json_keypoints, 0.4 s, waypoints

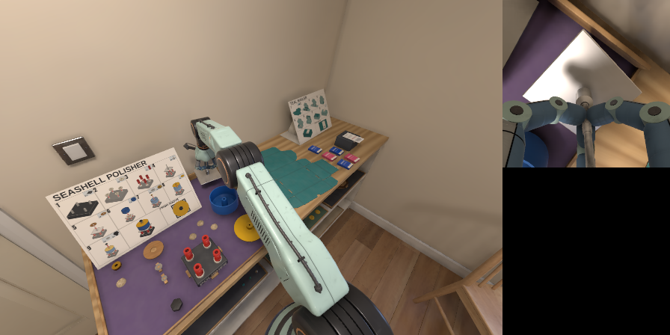R 728 -151 969, 21 -4 -98, 9 -99 6, 2, tips 0 -9 132, 7 5 132, -8 4 133. Base. Camera 35 154 1570, 58 -50 -64, -65 -76 0
{"arm": {"points": [703.6, -146.3, 1086.4, 727.5, -140.0, 968.4, 729.4, -161.8, 969.7], "thumb": [0.0, -8.9, 131.9], "index": [7.2, 4.9, 131.7], "middle": [-8.3, 4.4, 132.8]}, "base": [0.0, 0.0, 0.000]}

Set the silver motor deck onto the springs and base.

{"arm": {"points": [703.0, -145.9, 1100.2, 727.1, -140.5, 982.4, 728.9, -160.4, 983.5], "thumb": [0.0, 3.0, 122.0], "index": [-8.3, -4.3, 117.0], "middle": [10.6, -5.7, 114.8]}, "base": [0.0, -0.1, 0.000]}
